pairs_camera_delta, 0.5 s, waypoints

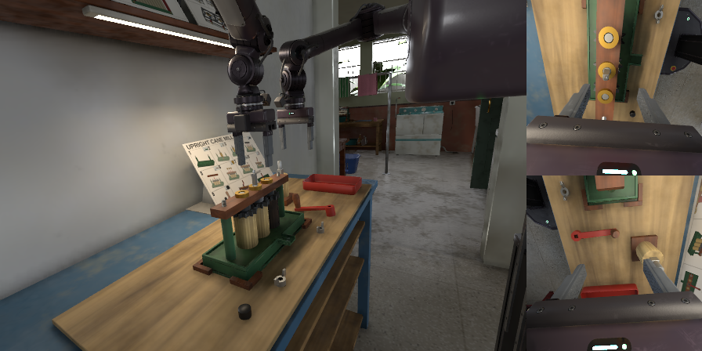R 112 -100 860, 8 96 25, -85 -6 53, 85. L -21 -36 633, 9 96 26, 84 7 -53, 70. Base. Camera 376, -8 -96 -26

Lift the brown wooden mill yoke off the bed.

R: position x=-8 y=-7 z=+17 rotation rx=+0.4 ry=+0.0 rz=+0.1 | L: position x=-6 y=-6 z=+19 rotation rx=+0.4 ry=-0.1 rz=+0.2 | base forward=+0 left=+0 turn_left=+0.0
